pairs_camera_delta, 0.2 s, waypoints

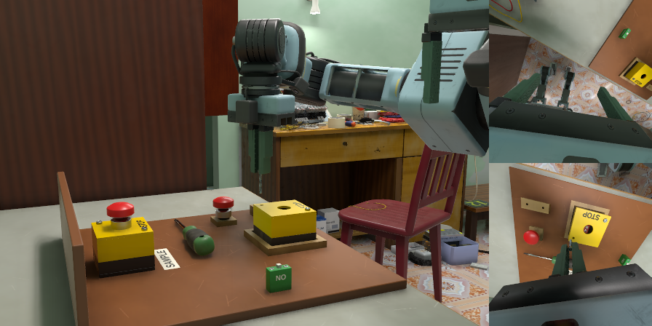R 27 5 890, 1 98 19, 73 13 -67, 8. L 267 -77 596, 1 98 19, -61 -14 78, 110. Base. Camera 312, -1 -98 -19

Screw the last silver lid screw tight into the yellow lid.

R: position x=+1 y=+3 z=-7 rotation rx=-0.1 ry=-6.9 rz=-1.3 grip=-8 | L: position x=+0 y=+0 z=+0 | base forward=+0 left=+0 turn_left=+0.0
